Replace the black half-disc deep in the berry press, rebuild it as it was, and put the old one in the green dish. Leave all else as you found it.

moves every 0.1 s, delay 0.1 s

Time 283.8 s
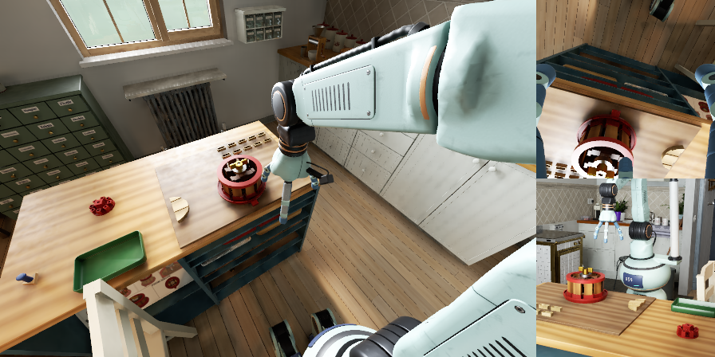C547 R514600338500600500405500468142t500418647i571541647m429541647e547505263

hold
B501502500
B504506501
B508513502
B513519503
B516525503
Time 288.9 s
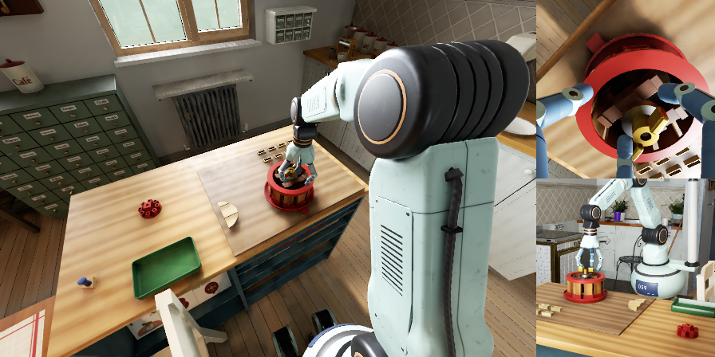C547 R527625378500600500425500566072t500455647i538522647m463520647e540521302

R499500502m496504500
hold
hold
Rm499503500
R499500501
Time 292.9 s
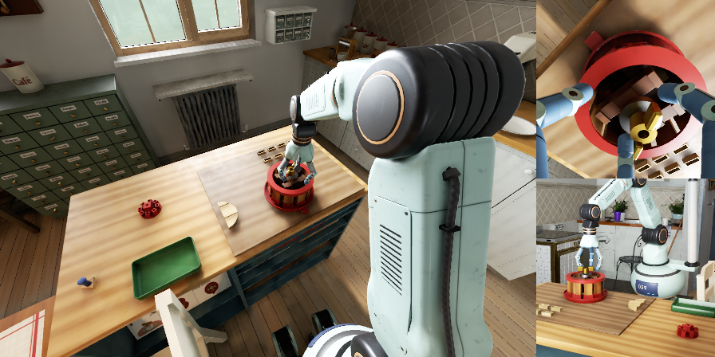C547 R526625379500600500425500566071t500455647i539522647m465519646e540521302

R478500507
R477499498m496504500
R479500490
R485500483m501503500
R493500478m503502500
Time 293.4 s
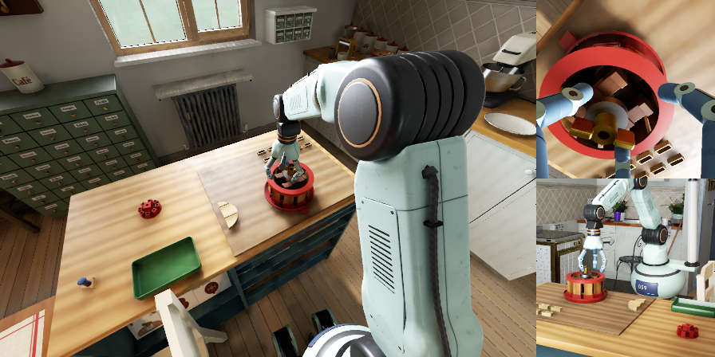C547 R515625379500600500425500566077t500455647i539522647m455521647e536523304

R502499477m505502500
R510499479m507500500
R517500485m507499499
R522500492m507496499
R523500502
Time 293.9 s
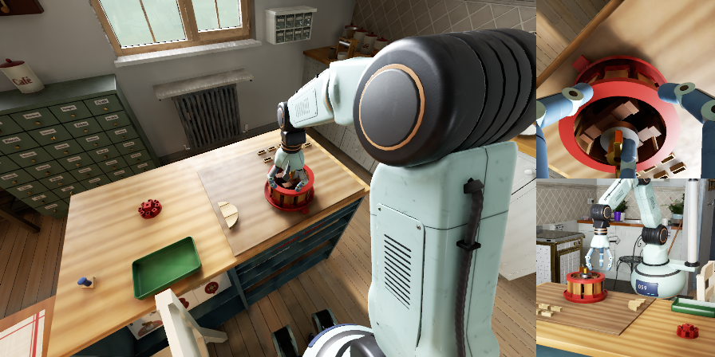C547 R519624369500600500425500566075t500455647i539522647m462528646e538518297

R522500510m502496500
R516501517
R509501523m496498501
R499501524m493498501
R490501522m492500501
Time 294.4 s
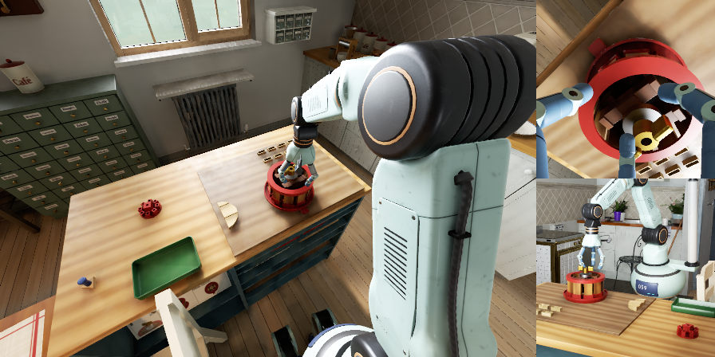C547 R527624377500600500425500566070t500455647i539522647m467520646e540519300

R482500516m493501501
R478500509m495503501
R477500499
R479500490m499504500
R485499483
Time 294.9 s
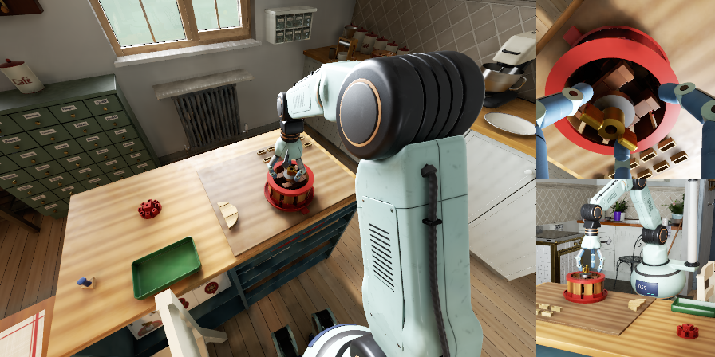C547 R516624380500600500425500566076t500455647i539522647m456521647e536523304

R492499479m503503500
R501500477m505502500
R510500479m506501499
R517500484m507499499
R522499491m506496499
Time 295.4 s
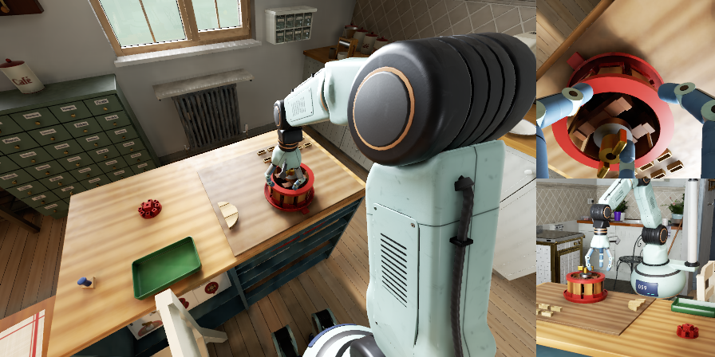C547 R516624370500600500425500566077t500455647i539522647m459527647e537518298

R523499501m504495500
R522500509m501493500
R516501517m498494500
R509501523m496497501
R500501524m493499501
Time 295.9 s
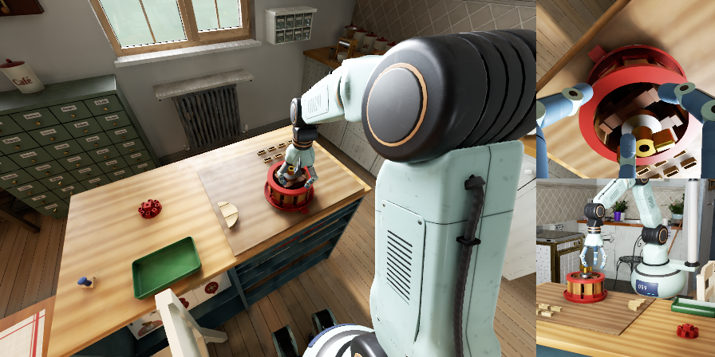C547 R526624374500600500425500566069t500455647i539522647m467521646e540518298

R492501522m493501501
R487500516m494501500
R487500510
R492500504m498502500
R497500501
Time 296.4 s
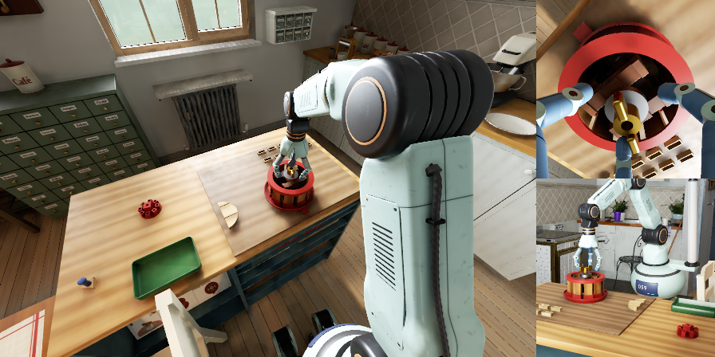C547 R522624382500600500425500566074t500455647i539522647m459521646e538523305

Rm500502500
Rm501502500
Rt500505500i496497500m505500500
R500501502500502500500m505499500
R501502504500503500500t500505500i495497500
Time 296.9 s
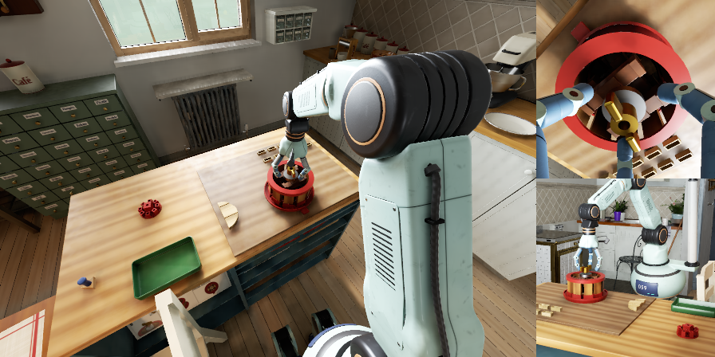C547 R522624383500600500425500566072t500457647i537521647m460522647e538523305

R501503505500504500500t500505500i495497500m505498500
R501503505500505500500t500505500i495497500m504498500
R501502504500504500500t500505500i495497500m504498500
R501502504500504500500t500505500i495497500m504498500
R500503505500504500500t500505500i495497500m504498500
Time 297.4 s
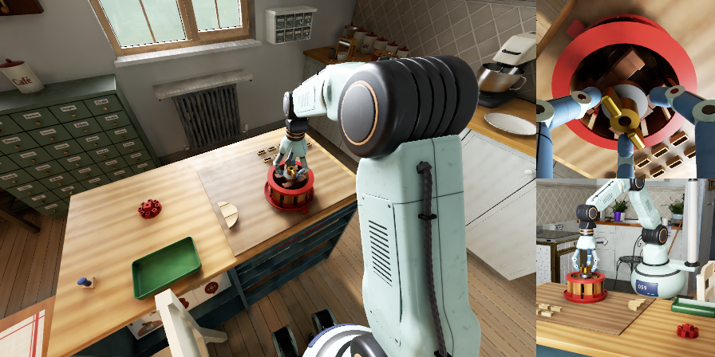C547 R522625385500600500430500572057t500464647i530517647m466519647e538525307

R500503505500504500500t500505500i495497500m504498500
Rt500505500i495497500m504497500
Rt500505500i495497500m504497500
Rt500505500i495497500m504498500
R500500500t500505500i495497500m504498500
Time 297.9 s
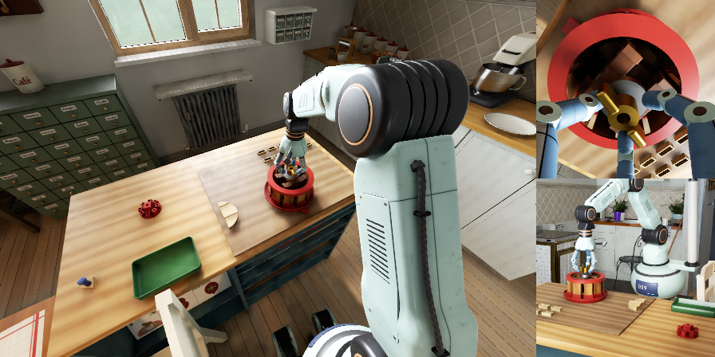C547 R522626386500600500434500575042t500471647i523513647m472516647e538526309

Rt500505500i495497500m504498500
Rt500503500i495497500m504498500
Rt500500499i495497500m504498500
Ri497499500m504498500
Rt500499500i499500499m505497500
hold
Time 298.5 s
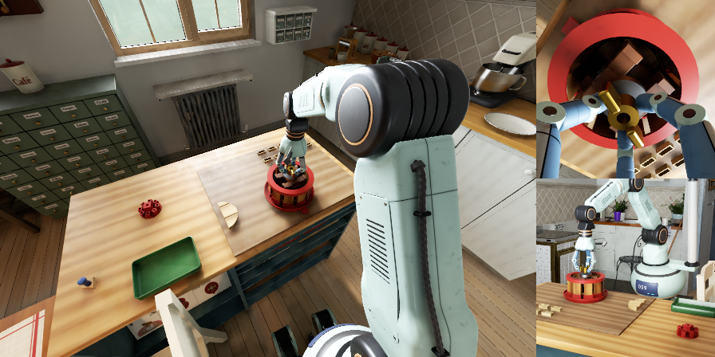C547 R522626386500600500434500575032t500474646i518510648m477513647e538526309

Rm506497499
Rm506497500
Rm506498500
Rm506498500
Rt500507498i493496497m509496496
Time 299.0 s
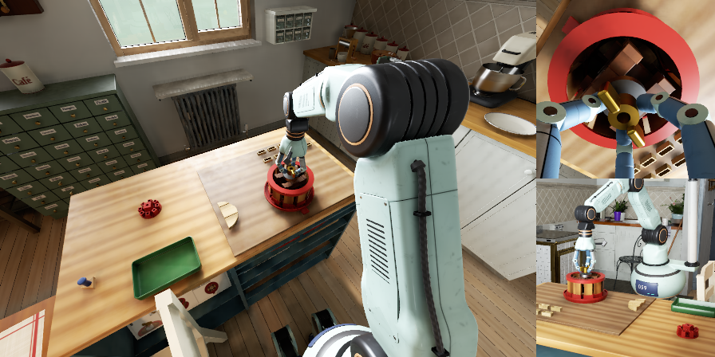C547 R522626386500600500434500575030t500474647i518511647m480510648e538526309

R500499500t500517493i481489489m521489487
R500498500t500525487i470483479m531484477
R499497499t500525486i469481476m532484476
R499496499t500524487m530485478
Rt500521489i472483480m527487482
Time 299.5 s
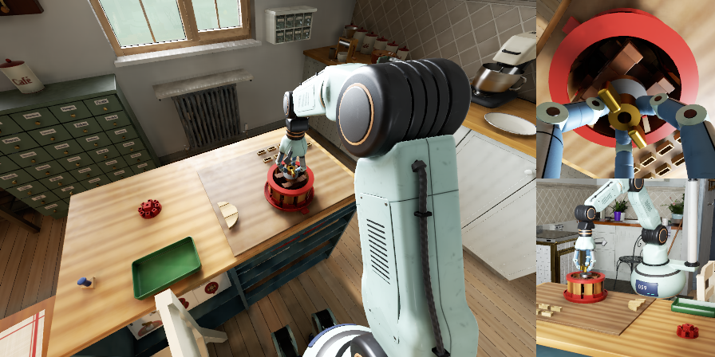C547 R522625386500600500434500575022t500479645i516510646m484507645e538526309

Rt500523488i470481478m530486479
Ri470481477
hold
R499497500
R497490500
R491485501
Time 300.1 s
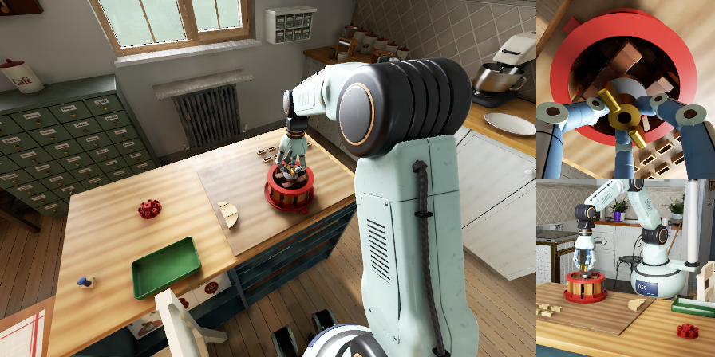C547 R522624386500600500434500575022t500479645i516510646m484507645e538526308

R474495505500497500500t500521489i473482480m527487482
R458509508500493500500t500516493i478485486m521491488
R447518510500489500500t500518491i475484483m524489485
R443521511500487500500t500521489i472482480m527487482
R442521511500487500500t500523487i470481476m529486479
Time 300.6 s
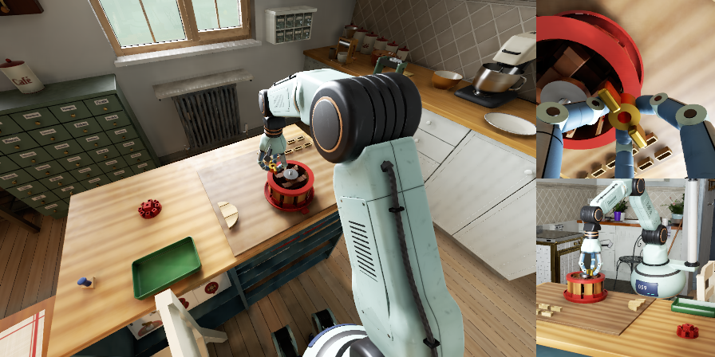C547 R502627390500600499425501566022t500478645i516510646m485507645e531531312

R443523510501488500500
R453533509501491501500m529486480
R465543507500494501500t500523488
R481544504
R495539501
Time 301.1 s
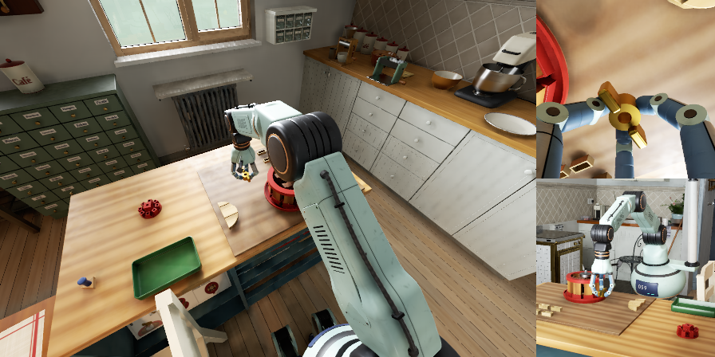C547 R477645394501600499415501552022t500479645i516510646m485507645e516550322

R501528500
R501517500
R500508500
hold
hold
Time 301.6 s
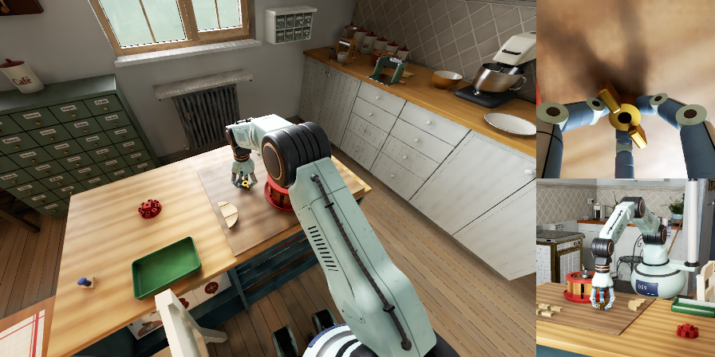C547 R477657395500600500415500552022t500479645i516510646m485507645e514557325

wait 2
Rt500512495i483489491m516492492
Rt500501500i499500500m501500500
Rt500498500i502501500m498501500
Rt500496500i503502500m497502500
Rt500489500i511505500m489507500
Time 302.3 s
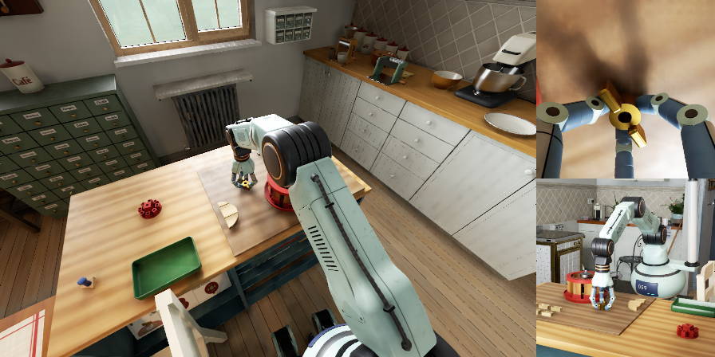C547 R477656395500600500415500552026t500477646i518512646m482508646e514557325

Rt500484501i515507500m484511500
Rt500489501i512506500m488509500
Rt500496500i506503500m494505500
Rt500501500
hold
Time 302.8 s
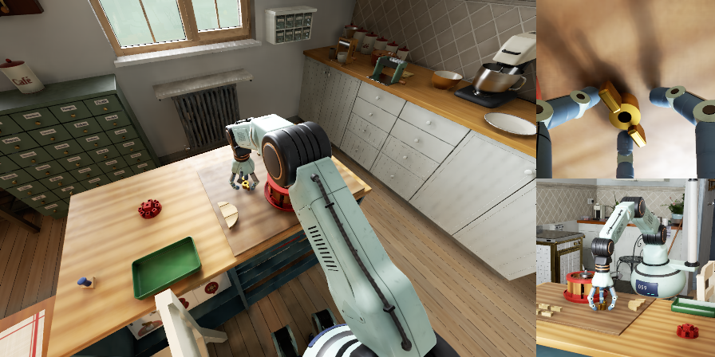C547 R477656395500600500415500552056t500464646i531518646m469517646e514557325

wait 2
R500490500t500491500i508504500m492505500
R500478500
R500464500i507504500
R502455499
R510452498500504500500
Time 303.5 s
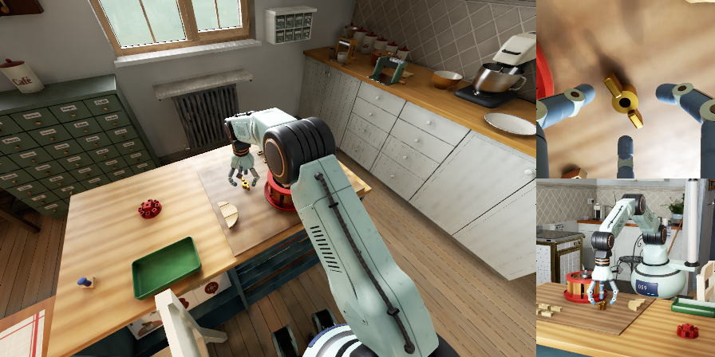C547 R477645395500600500415500552072t500456646i538522647m462522646e515550322

R521454497500511500500
R534467494500523500500
R542481492500535500500
R543489492499541500500
R540491493499542500500
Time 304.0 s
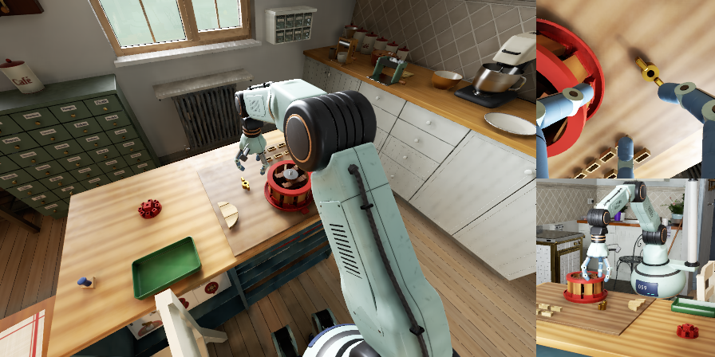C547 R490627392500600501437499578073t500456646i539522646m461522646e524537316

R538492493499541499500
R539491493500541499500
R539491493500538499500
R538492492499534500500
R531493494500525500500
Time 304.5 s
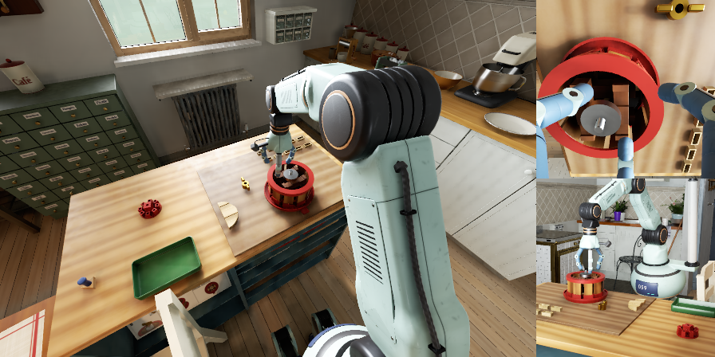C547 R512622388500600500509500600073t500456646i539522647m461522646e534528310

R521495496500514499500
R511498498500507499500
hold
hold
hold
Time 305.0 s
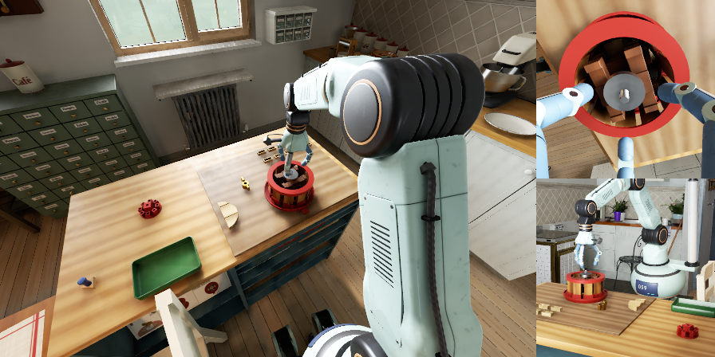C547 R523620386500600500536500593073t500456646i539522647m461522646e538524307

R500509500
R501518500
R501522500
R500523500
R500518500
